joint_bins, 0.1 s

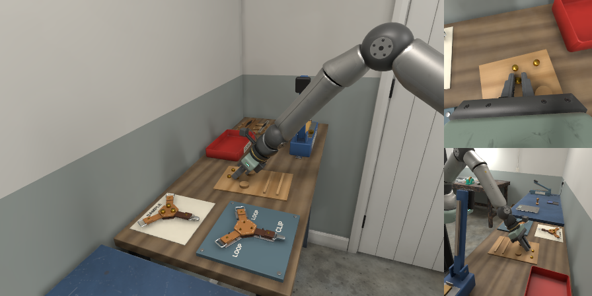R joints 19 51 4 92 -71 -5 -120, 728 -173 23, 64 -6 -76, -10 -100 0, 14. Torso joints 542. Base. Camera 409 617 516, 39 -82 -41, -91 -41 -5

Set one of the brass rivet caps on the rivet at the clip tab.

131 127 132 128 125 130 129 0 128 128 128 128
